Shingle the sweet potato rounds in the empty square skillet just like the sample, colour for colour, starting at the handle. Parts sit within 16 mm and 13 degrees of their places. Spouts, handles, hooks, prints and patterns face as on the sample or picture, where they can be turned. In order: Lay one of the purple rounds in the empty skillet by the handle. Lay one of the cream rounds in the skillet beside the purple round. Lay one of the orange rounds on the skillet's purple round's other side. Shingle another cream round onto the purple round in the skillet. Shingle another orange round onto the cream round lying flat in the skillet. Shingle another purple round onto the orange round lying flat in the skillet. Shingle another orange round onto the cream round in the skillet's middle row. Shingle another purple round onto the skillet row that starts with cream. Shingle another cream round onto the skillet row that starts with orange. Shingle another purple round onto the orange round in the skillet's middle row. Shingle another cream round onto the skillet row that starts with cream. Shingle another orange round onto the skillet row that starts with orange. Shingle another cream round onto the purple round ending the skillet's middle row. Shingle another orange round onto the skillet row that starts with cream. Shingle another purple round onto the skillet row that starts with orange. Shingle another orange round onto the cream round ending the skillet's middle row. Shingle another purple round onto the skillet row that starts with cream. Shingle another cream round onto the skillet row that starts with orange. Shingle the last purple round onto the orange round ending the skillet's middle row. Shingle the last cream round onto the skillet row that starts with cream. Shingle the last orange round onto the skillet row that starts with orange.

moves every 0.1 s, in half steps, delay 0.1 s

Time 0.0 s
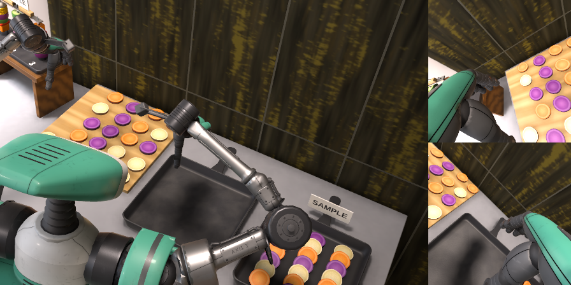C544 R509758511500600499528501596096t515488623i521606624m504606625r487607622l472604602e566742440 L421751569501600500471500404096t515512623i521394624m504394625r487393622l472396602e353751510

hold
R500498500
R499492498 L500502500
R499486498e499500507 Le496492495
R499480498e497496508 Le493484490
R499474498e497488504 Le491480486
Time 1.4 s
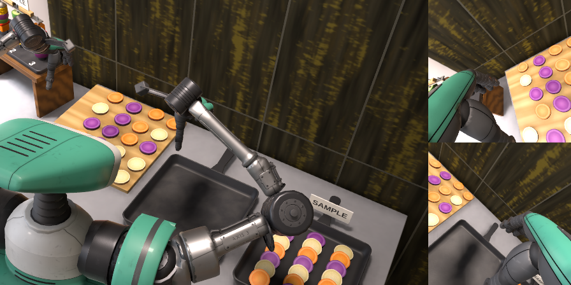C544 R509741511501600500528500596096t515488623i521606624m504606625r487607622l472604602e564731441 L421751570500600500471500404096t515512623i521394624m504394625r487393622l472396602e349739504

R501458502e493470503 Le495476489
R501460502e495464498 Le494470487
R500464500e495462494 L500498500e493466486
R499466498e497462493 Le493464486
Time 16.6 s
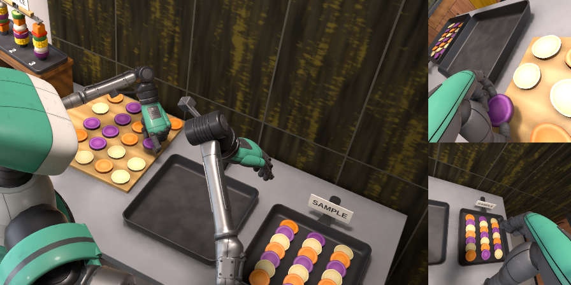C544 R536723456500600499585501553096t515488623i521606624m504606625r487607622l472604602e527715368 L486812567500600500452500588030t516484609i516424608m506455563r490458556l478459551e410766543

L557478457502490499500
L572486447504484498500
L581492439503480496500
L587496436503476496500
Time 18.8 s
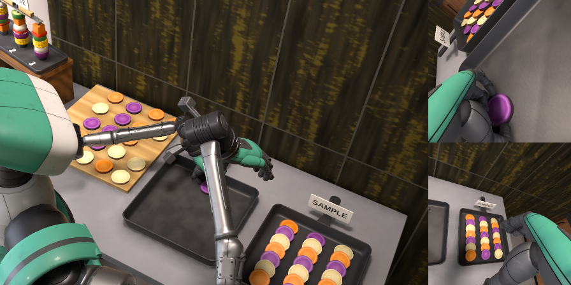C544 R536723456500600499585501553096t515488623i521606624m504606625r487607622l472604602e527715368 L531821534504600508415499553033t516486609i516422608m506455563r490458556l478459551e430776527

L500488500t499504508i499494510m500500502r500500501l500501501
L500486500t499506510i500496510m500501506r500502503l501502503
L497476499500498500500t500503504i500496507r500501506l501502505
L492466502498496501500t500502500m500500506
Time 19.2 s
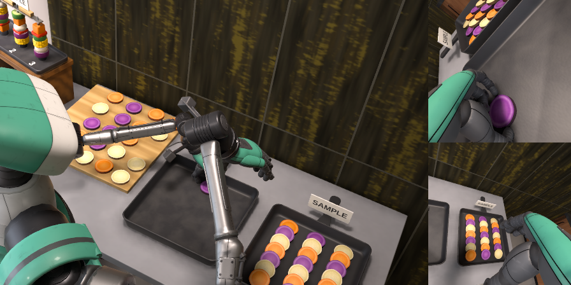C544 R536723456500600499585501553096t515488623i521606624m504606625r487607622l472604602e527715368 L531818534504600508415499553041t515491619i515416618m506456567r490459558l478460553e429775527

L477454507498494501500t500500498m500500506r500500503e475494523
L457446512497490499500r500500502l500500502
L427456519496486500500r500500502
L404470526495484503500m500500501l500500502
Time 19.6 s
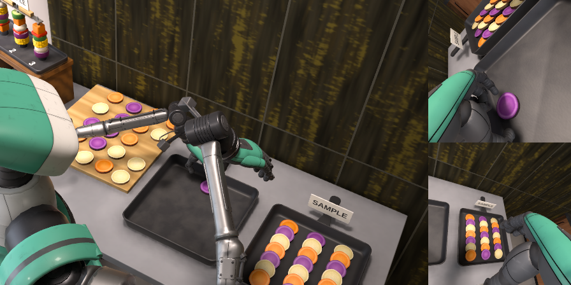C544 R536723456500600499585501553096t515488623i521606624m504606625r487607622l472604602e528715368 L524808536504600507412500547041t515492617i515415619m506456573r490460563l479461557e424774531

L393486531495482503500m500500501r500500502
L390494530495482503500l500500502
L390500530495482503500r500500502
L393504531495484503500
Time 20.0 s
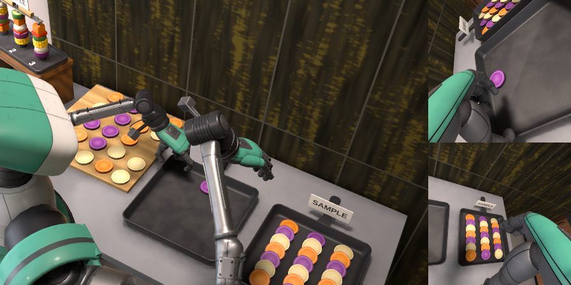C544 R536723456500600499585501553096t515488623i521606624m504606625r487607622l472604602e528715368 L501805542502600504406501535041t515492617i515415619m506456574r490460565l478461559e402775536

L397508530495484503500
L407514527495484503500e406480490
L430524520496486502500e432490484
L453530514497490504500
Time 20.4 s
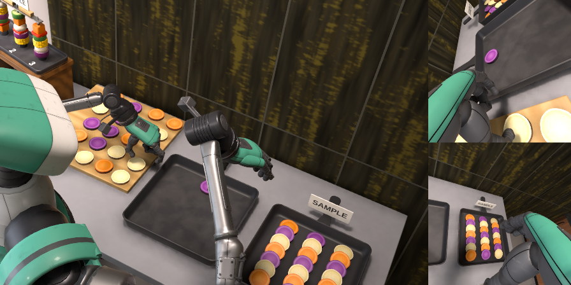C544 R536723456500600499585501553096t515488623i521606624m504606625r487607622l472604602e528715368 L480807548501600501403501523041t515492617i515415619m506456574r490459566l478461560e379771536

L477520507
hold
L500500500500500500500
L500500500
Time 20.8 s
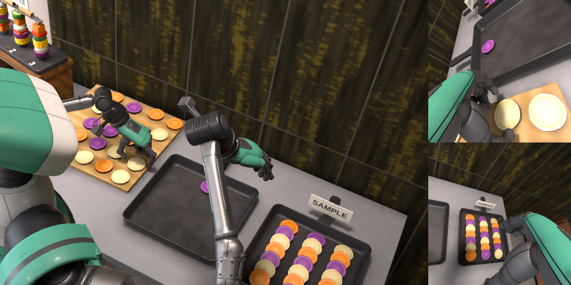C544 R536723456500600499585501553096t515488623i521606624m504606625r487607622l472604602e528715368 L476811550500600500402500520041t515492617i515415619m506456574r490459566l478461560e374771534

L500504500
L501520502
L502536504t500498497i500502496
L501536502t501492490i501508489
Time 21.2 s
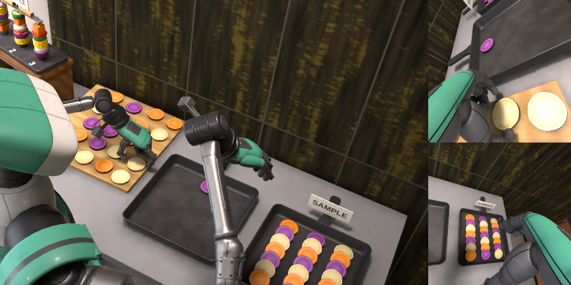C544 R536723456500600499585501553096t515488623i521606624m504606625r487607622l472604602e528715368 L476814550500600500402500520041t515492617i515415619m506456574r490459566l478461560e374771533

L500526500t501491494i501506496
L500516500t500496499i500503500m500500499r500500499l501500499
L500512500t499496502i500504502m500500497r500500497l501500497
L500516500t500494501i500506500
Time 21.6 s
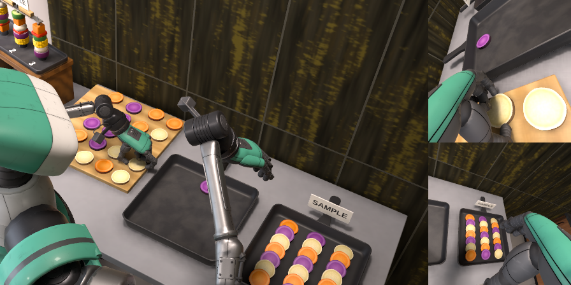C544 R536723455500600499585501553096t515488623i521606624m504606625r487607622l472604602e528715368 L476818550501600500402501520033t516486611i516421612m506456574r490459566l479461559e374773532

L498520501t500493500i500506499m500500497r500500497l501500497
Lt501493499i501506499m500500497r500500497l501500497
Li501506499m500500497
Lt501493499i501506499m500500497r499500497l500500498
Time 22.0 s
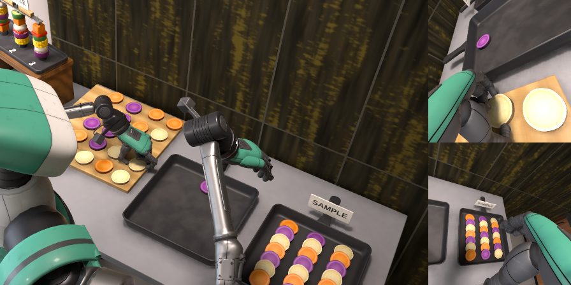C544 R536723455500600500585501553096t515488623i521606624m504606625r487607622l472604602e527715368 L477818550501600500402501520032t515486611i515421612m506456570r491460562l480461556e374773532

Lm500500497r499500497l500500498
L498514501
L498496501t500494499i500506499m500500497r500499497l500499498
L500478500
L510464497m500500497
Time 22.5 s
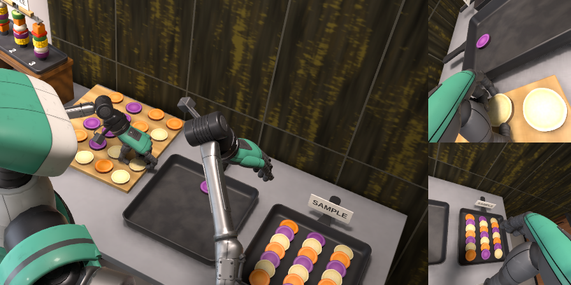C544 R536723455500600499585501553096t515488623i521606624m504606625r487607622l472604602e528715368 L477818550500600500402500520031t515484610i515422611m506456566r490460558l479461553e374773532

L515462495i501506498m500499498r500499499l500499499
L513474494
Lr500499499
hold
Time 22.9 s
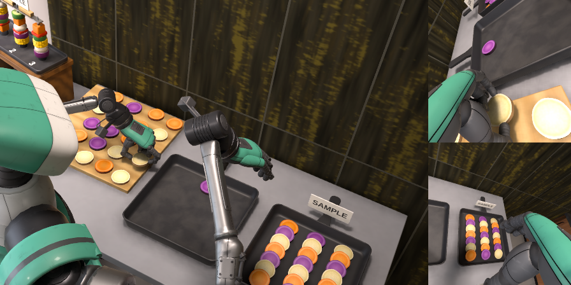C544 R536723456500600499585501553096t515488623i521606624m504606625r487607622l472604602e528715369 L479811549500600500402500520031t515484610i516422610m506455563r490458557l478459551e376772534

hold
L517490494500498500500
L538482486
L561480480501498497500
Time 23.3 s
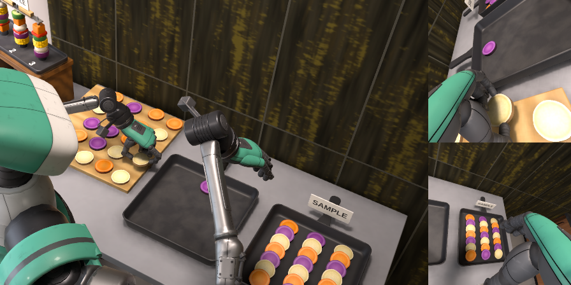C544 R536723456500600499585501553096t515488623i521606624m504606625r487607622l472604602e528715368 L480811549500600500402500520031t515484610i516422610m506455563r490458556l478459551e378772535

L578484474503496496500
L588490471505494496500
L594496468506494495500
L595498468505494493500
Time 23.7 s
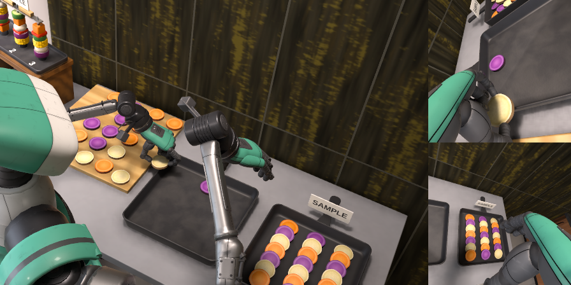C544 R536723456500600499585501553096t515488623i521606624m504606625r487607622l472604602e528715368 L496807543501600502402501517031t515484610i516422610m506455563r490458556l478459551e392776535

L597498467505494493500
L597498467504494494500
L597498467504492494500
L595500468505492493500
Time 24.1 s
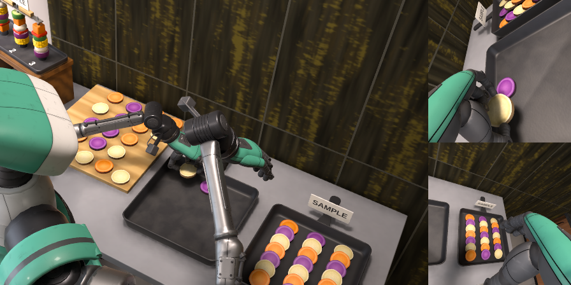C544 R536723456500600499585501553096t515488623i521606624m504606625r487607622l472604602e528715369 L517807536505600505401504513031t515484610i516422610m506455563r490458556l478459551e411779531

L595504468505494493500
L592516469505494493500
L584528471505494493500
L563542479505494493500
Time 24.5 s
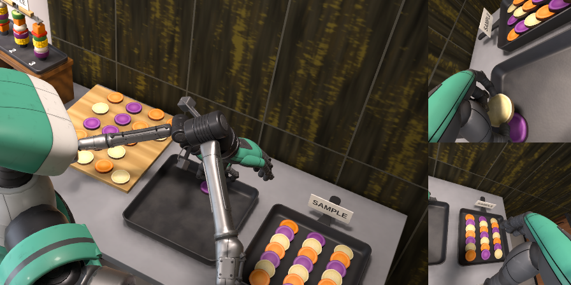C544 R536723456500600499585501553096t515488623i521606624m504606625r487607622l472604602e528715368 L538809530508599509401507509031t515484610i516422610m506455563r490458556l478459551e428778525

L541550485505494493500
L519548493504494494500
L505536497
L500522500501498497500
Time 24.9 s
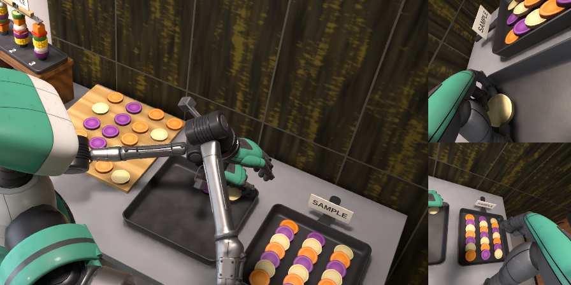C544 R536723456500600499585501553096t515488623i521606624m504606625r487607622l472604602e528715368 L548818526512599512401511505031t515484610i516422610m506455563r490458556l478459551e435779519

L500510500
hold
hold
hold
Lt500497499i500503499
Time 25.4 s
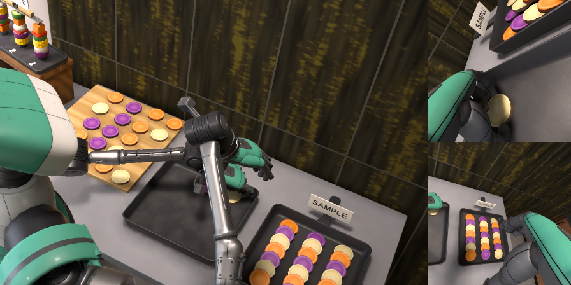C544 R536723456500600499585501553096t515488623i521606624m504606625r487607622l472604602e528715368 L549820526512598513401512504031t515484609i516422610m506455563r490458556l478459551e435779518

L498500501t500500501i500501500
L498498501t500501502i500499502
L500496500t500502503i500499503
L499494498t499502505i500498505
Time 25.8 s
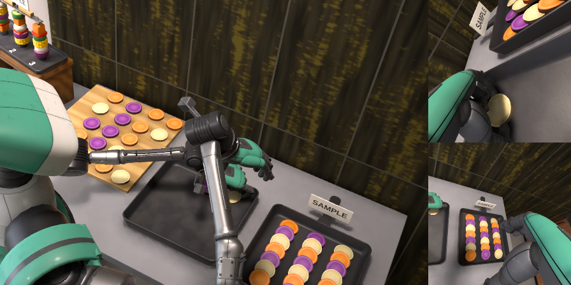C544 R536723456500600499585501553096t515488623i521606624m504606625r487607622l472604602e528715368 L548820526512598513401512504032t515485610i515421611m506455563r490458556l478459551e435779518

L497492499t499503505i500498505
L497490499t498505507i500498506
L497488499t500505505i500499503
L498480501t498504503
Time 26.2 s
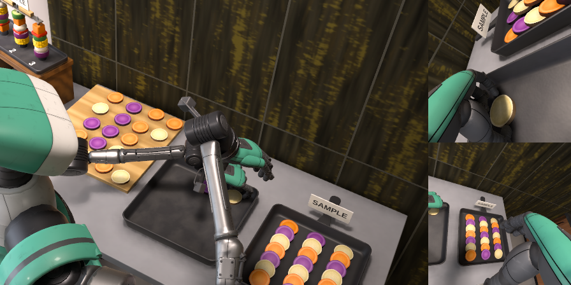C544 R536723456500600499585501553096t515488623i521606624m504606625r487607622l472604602e528715368 L548818526512598513401512504037t513488617i515417619m506455563r490458556l478459551e435779518

L495472503500504500500t501502501
L485458510499510503500t501501499i500499499m500501505r500500503l500500503
L469450519499516503500t502501499i500498500m500502507r500501504l500501503
L446456535498522505500i500497500m500502508r500502507l501502506
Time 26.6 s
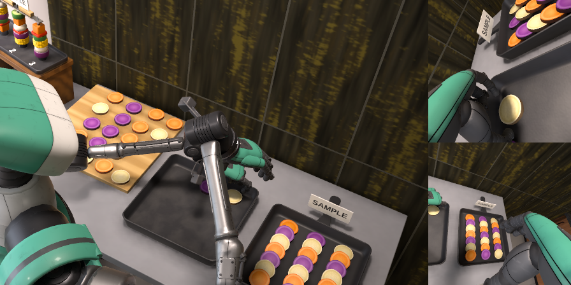C544 R536723456500600499585501553096t515488623i521606624m504606625r487607622l472604602e528715368 L546811527512599512401511509040t514491618i515417618m506456565r490458558l478459552e434778520

L427468546496526506500m500500506l500501504
L417482553496528506500m500499504r500500504l500500503
L413492555498528505500r500500502l500500502
L411498556498528505500r500500502
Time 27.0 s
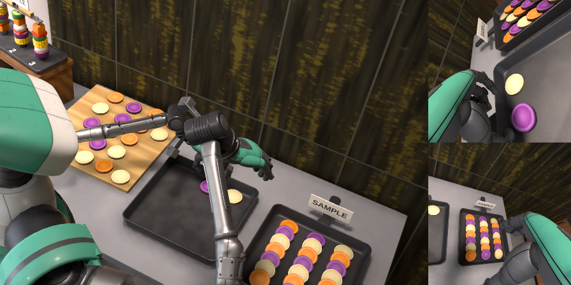C544 R536723456500600499585501553096t515488623i521606624m504606625r487607622l472604602e528715368 L530805537511599509404508527041t515491618i515415619m506457573r490460564l478461557e424776530

L412500558496528506500m500500501r500500502l501500502
L412500558497528508500
L412500558497528508500
L411500556496528506500
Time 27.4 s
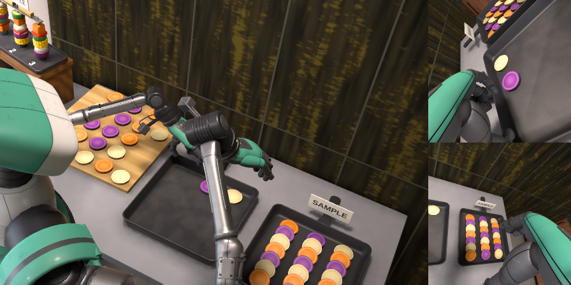C544 R536723456500600499585501553096t515488623i521606624m504606625r487607622l472604602e528715368 L511805549509599506412505546041t515491618i515415619m506456574r490460566l479461559e410773537

L411502556496528506500
L412502558497528508500
L412502558497526508500
L412502558498526505500
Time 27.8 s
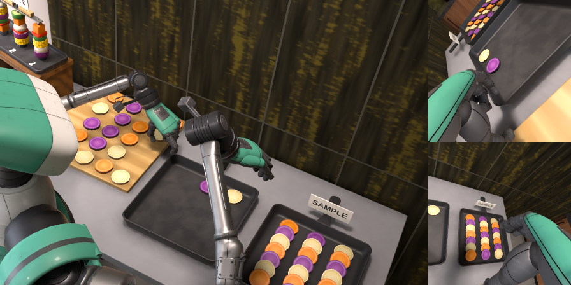C544 R536723456500600499585501553096t515488623i521606624m504606625r487607622l472604602e528715368 L493805561505600503423502564041t515491618i515415619m506456574r490460566l479461559e401769541

L413504555498528505500
L419508552496528506500
L429514547497526508500
L448522534498520505500
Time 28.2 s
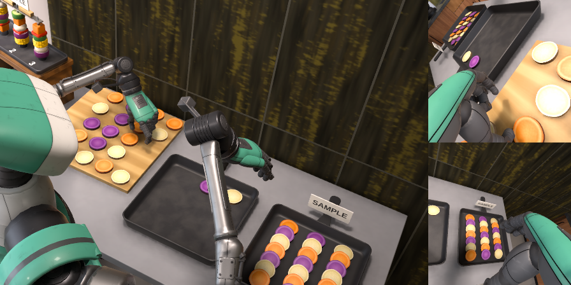C544 R536723456500600499585501553096t515488623i521606624m504606625r487607622l472604602e528715368 L474806572503600500437501578041t515492618i515415619m506456574r490460566l479461559e395764544

L466526521500514504500
L485518510500508504500
L496506502501504502500
L500500500
